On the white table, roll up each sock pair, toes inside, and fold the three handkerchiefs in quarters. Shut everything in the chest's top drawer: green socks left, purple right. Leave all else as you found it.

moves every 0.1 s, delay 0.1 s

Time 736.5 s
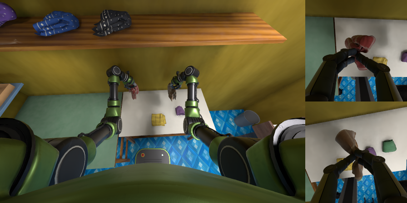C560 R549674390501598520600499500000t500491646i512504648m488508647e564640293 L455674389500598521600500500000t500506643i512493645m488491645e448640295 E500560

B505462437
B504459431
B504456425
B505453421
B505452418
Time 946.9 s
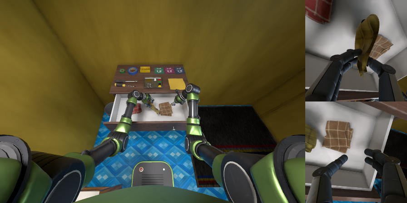C554 R556681380507595530593483533040t500471646i512528646m488528646e560645285 L494698385529596501578476558000t500518644i512505644m488504644e452644288 E500554

L486515490499500497500
L487515490499500497500
L489515491499501497500
L489515492499501497500
L491513493
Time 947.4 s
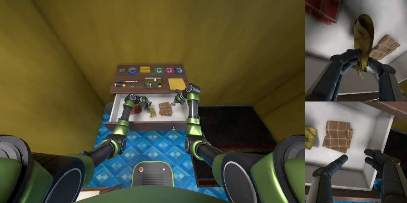C554 R556681380507595530593483533040t500471646i512528646m488528646e560645285 L489705381533594499577474558000t500518644i512505644m488504644e449645286 E500554

L493509494
L496505496500500499500
hold
hold
hold
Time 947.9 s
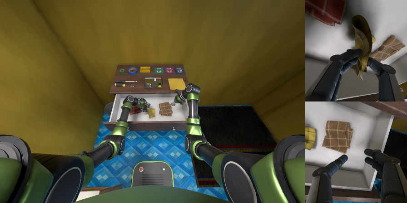C554 R556681380507595530593483533040t500471646i512528646m488528646e560645285 L487708379535594498577472558000t500518644i512505644m488504644e448645285 E500554

hold
L499500498
L497501496
L495503492499499499500
L492504489
L491507487
L490508487499499499500
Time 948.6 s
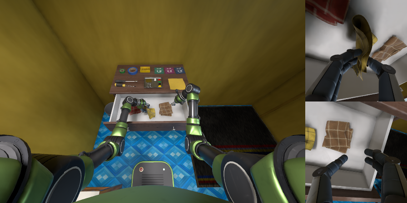C554 R556681380507595530593483533040t500471646i512528646m488528646e560645285 L484709377536593498576472559000t500518644i512505644m488504644e448646282 E500554

L490509488498499499500
L490510488498498499500
L490511489497498499500
L490512489497498499500
L490512490497498499500
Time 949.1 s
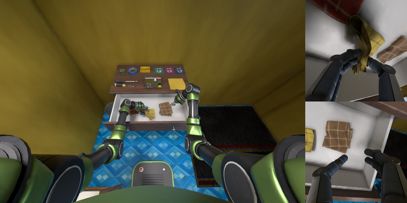C554 R556681380507595530593483533040t500471646i512528646m488528646e560645286 L481714372537593496574473561000t500518644i512505644m488504644e446647279 E500554

L491513491497498499500
L492514491497498499500
L492514492497498498500
L492514492498498498500
L493514493498498498500
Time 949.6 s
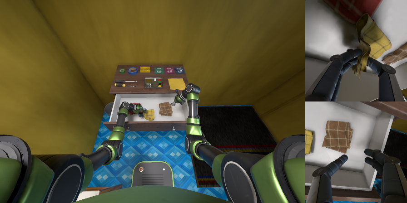C554 R556681380507595530593483533040t500471646i512528646m488528646e560645286 L477719369539592493572474564000t500518644i512505644m488504644e445648279 E500554

L494512494498499499500
L496509496
L498505498499500499500
L499502498
hold
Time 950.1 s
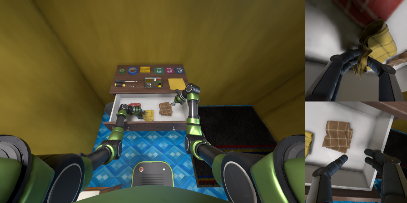C554 R556681380507595530593483533040t500471646i512528646m488528646e560645286 L476723368541591491571474565000t500518644i512505644m488504644e445647280 E500554

hold
L500497501500502502500i500506497
L501495502500505504500t500497498i500495500m500495500
L501494503500508505500t500509501i500482502m500477503
L501495503499509505500t500518502i500468503m500464503
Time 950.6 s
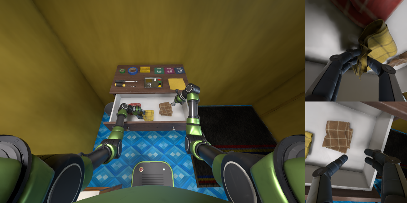C554 R556681380507595530593483533040t500471646i512528646m488528646e560645286 L476722368538592490574476562002t500518643i512500644m488497645e445647281 E500554

L501496502499510506500t500518502i500466502
L500496501498509508500t500511501m500480500
L499495500498510509500
R500499499 L497496499498509509500i500494500
L496495498498510509500
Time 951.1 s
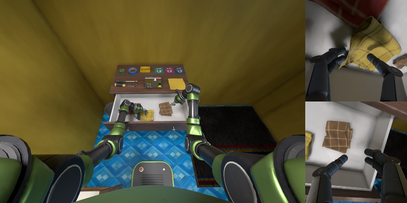C554 R556681380507595530593483533040t500471646i512528646m488528646e560645285 L475721369525595483585487551053t500536645i512466647m488466647e446644286 E500554

L495496497498510510500i500499500m500499500
L494496497498510510500
L494496497499510510500
L493496497499510509500
L493496496500510509500
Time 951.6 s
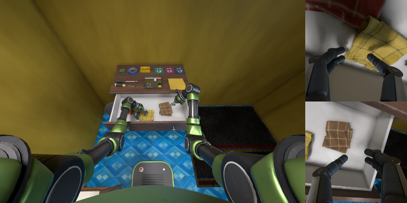C554 R556681380507595530593483533040t500471646i512528646m488528646e560645285 L473720368511597478592499540053t500536645i512465647m488465647e448643289 E500554

L492497495500510509500
L492497495500510510500
L491498495500510510500
L492498495500510510500
L492498494501508510500
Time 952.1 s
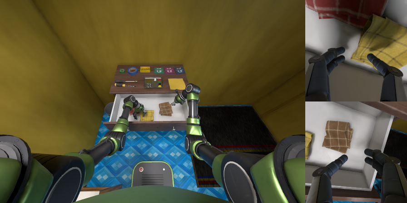C554 R556681380507595530593483533040t500471646i512528646m488528646e560645285 L469719366493597478596513526053t500536645i512465647m488465647e449643290 E500554

L493499493501505509500
L493500492501503509500
L494501492501502509500
L494501494502502507500
L495501495503502504500
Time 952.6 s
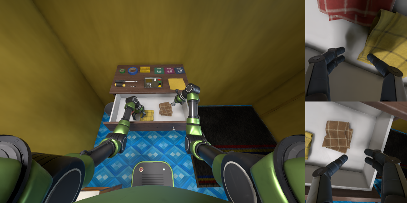C554 R556681380507595530593483533040t500471646i512528646m488528646e560645286 L466719364482596480595523522053t500536645i512465647m488465647e451644287 E500554

L497500496504502501500
L498497498505502500500
L499494499505502499500
L499491500504502499500
L500489501504502499500
